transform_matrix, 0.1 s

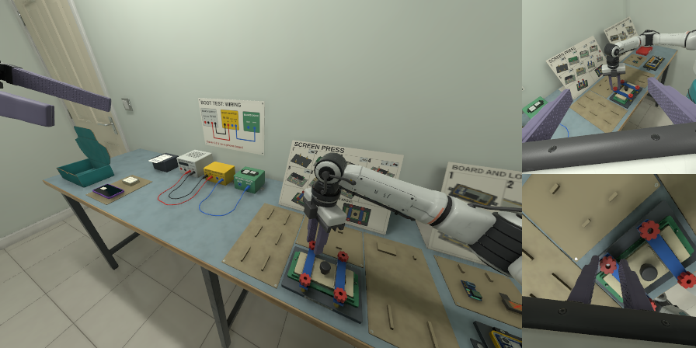R 500 -223 65, 0 0 -100, -99 -12 0, 34. L 462 217 471, 12 -92 -38, -99 -14 3, 128. Base. Camera 160 -12 506, 87 -12 -48, -13 -99 0
right matrix: 0.117 -0.993 -0.001 0.500 -0.993 -0.117 -0.003 -0.223 0.003 0.001 -1.000 0.065; gripper: 0.034
left matrix: 0.084 -0.990 0.116 0.462 -0.377 -0.139 -0.916 0.217 0.923 0.033 -0.385 0.471; gripper: 0.128
base: 0.000 0.000 0.000

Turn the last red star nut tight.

right matrix: 0.555 -0.832 0.001 0.500 -0.832 -0.555 -0.003 -0.223 0.003 0.001 -1.000 0.065
left matrix: 0.084 -0.990 0.116 0.463 -0.377 -0.139 -0.916 0.217 0.923 0.033 -0.384 0.471
